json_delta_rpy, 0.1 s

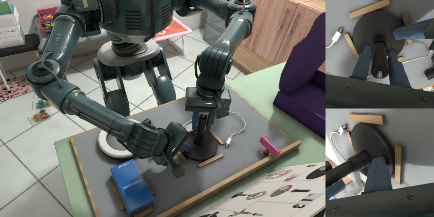R 547 -89 37, -11 70 -70, 12 -69 -71, 0. L 541 -41 100, 1 -1 -100, -52 -85 1, 29. Base. Camera 878 -368 598, -62 36 -69, 48 88 3

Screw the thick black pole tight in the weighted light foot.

{"left": {"rotation": {"roll": 0.1, "pitch": 0.0, "yaw": -0.1}, "grip": 0.37}}
